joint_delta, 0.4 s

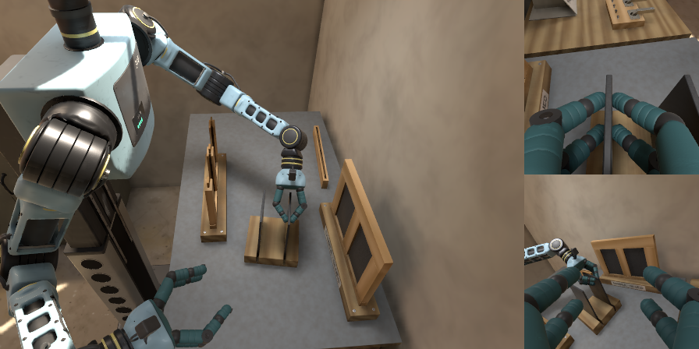R joints -37 -1 67 127 -64 90 -145, 268 -371 356, 80 58 -15, 52 -80 -30, 59, tips 19 -38 131, 19 38 131, -19 38 131, -19 -38 131. L joints 43 16 -62 72 90 -58 21, 458 -83 170, -12 -76 -64, -98 17 -2, 2, tips 18 6 131, 19 -12 131, -19 -11 131, -19 7 131. Torso joints 881. Base. Camera 324 -608 880, 8 70 -71, 100 -8 3

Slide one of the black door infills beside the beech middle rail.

R500499500499500500499501t500500500i500500500m500500500r500500500 L509511497526500497523498t500473482i500541469m500541469r500463469 B500500500
